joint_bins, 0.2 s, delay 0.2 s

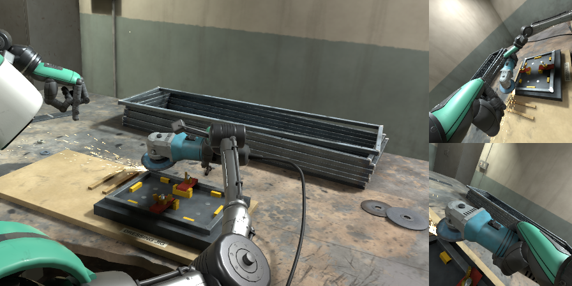R joints 95 15 -54 66 62 -48 11, 773 46 99, 24 38 -90, 78 47 40, 18, tips 18 30 121, 20 70 123, 4 58 121, -12 64 120, -27 69 109. L joints 137 83 -88 111 107 -63 -4, 560 278 205, 19 -14 -97, -79 56 -24, 0, tips 21 -44 80, 18 -45 124, 6 -44 74, -10 -40 66, -23 -38 60. Torso joints 75. Base. Camera 6 -509 500, 77 53 -35, 59 -80 7

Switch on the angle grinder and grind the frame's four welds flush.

129 127 128 126 128 128 127 10 128 128 128 128 128 128 128 128 128 128 128 128 128 128 128 128 128 128 128 128 128 128 0 128 128 128 128 128 128 128 128 128 128 128 128 128 128 128 128 128 128 128
